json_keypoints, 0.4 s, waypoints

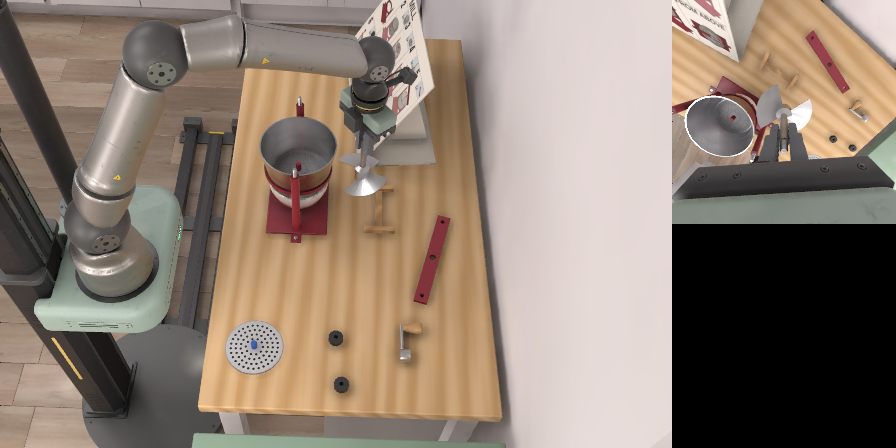R 530 183 295, 0 0 -100, 63 -78 0, 12. Base. Camera 464 -736 1350, 1 57 -82, 100 2 3
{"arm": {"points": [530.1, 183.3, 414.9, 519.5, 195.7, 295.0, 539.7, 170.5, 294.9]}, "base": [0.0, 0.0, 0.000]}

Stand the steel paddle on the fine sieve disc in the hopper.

{"arm": {"points": [466.4, 249.4, 440.9, 457.6, 253.8, 320.9, 475.0, 243.9, 320.9]}, "base": [0.0, 0.3, 0.000]}
